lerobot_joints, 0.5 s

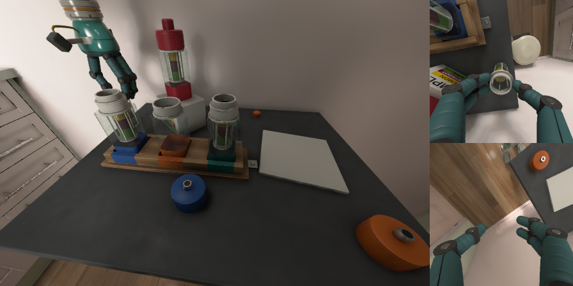R joints 79 92 -62 108 103 -89 -34, 415 -373 230, 2 3 -100, 35 94 4, 51, tips 0 -35 145, 12 34 147, -12 34 146. L joints 68 82 -67 97 92 -78 -59, 454 397 101, 0 0 -100, -1 100 0, 37, tips 0 27 146, 12 -26 147, -12 -27 147. Torso joints 480. Base. Head 20 40. Camera 188 29 244, 72 26 -64, 34 -94 0
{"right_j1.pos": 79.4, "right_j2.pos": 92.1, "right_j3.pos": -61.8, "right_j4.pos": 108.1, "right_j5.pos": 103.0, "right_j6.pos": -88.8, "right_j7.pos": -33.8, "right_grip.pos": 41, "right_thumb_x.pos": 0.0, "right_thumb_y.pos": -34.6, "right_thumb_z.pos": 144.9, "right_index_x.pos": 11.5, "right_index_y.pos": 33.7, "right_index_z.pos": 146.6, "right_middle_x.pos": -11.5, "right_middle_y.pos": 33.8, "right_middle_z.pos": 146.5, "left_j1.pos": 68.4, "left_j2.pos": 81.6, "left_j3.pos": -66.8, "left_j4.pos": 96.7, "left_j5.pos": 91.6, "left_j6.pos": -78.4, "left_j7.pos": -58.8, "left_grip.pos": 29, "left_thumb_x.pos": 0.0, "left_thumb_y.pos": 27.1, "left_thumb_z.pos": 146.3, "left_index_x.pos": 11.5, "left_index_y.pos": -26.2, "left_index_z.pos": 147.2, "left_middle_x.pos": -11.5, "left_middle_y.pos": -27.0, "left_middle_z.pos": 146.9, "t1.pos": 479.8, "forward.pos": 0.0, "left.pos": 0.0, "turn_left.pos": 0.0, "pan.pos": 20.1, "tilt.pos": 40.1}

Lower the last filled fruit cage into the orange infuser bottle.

{"right_j1.pos": 79.4, "right_j2.pos": 92.2, "right_j3.pos": -61.8, "right_j4.pos": 108.1, "right_j5.pos": 103.0, "right_j6.pos": -88.7, "right_j7.pos": -33.8, "right_grip.pos": 41, "right_thumb_x.pos": 0.0, "right_thumb_y.pos": -34.9, "right_thumb_z.pos": 145.0, "right_index_x.pos": 11.5, "right_index_y.pos": 34.4, "right_index_z.pos": 146.6, "right_middle_x.pos": -11.5, "right_middle_y.pos": 34.1, "right_middle_z.pos": 146.5, "left_j1.pos": 69.8, "left_j2.pos": 82.5, "left_j3.pos": -65.9, "left_j4.pos": 98.1, "left_j5.pos": 92.6, "left_j6.pos": -80.5, "left_j7.pos": -57.8, "left_grip.pos": 14, "left_thumb_x.pos": 0.0, "left_thumb_y.pos": 18.6, "left_thumb_z.pos": 144.3, "left_index_x.pos": 11.5, "left_index_y.pos": -20.0, "left_index_z.pos": 145.3, "left_middle_x.pos": -11.5, "left_middle_y.pos": -21.8, "left_middle_z.pos": 145.9, "t1.pos": 479.7, "forward.pos": 0.1, "left.pos": 0.0, "turn_left.pos": 0.0, "pan.pos": 20.0, "tilt.pos": 40.1}
